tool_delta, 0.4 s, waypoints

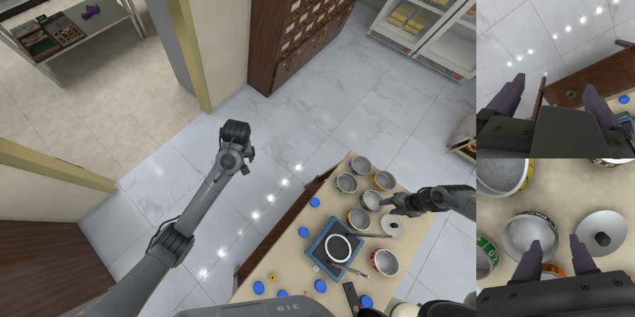R 681 845 91, -1 100 0, 69 1 -72, 44. L -5 652 248, 0 100 0, 99 0 11, 94. Base. Camera 912, 0 93 36, 100 0 0

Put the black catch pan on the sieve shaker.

R500501508499500500475 L500500500500500500500 B500500500
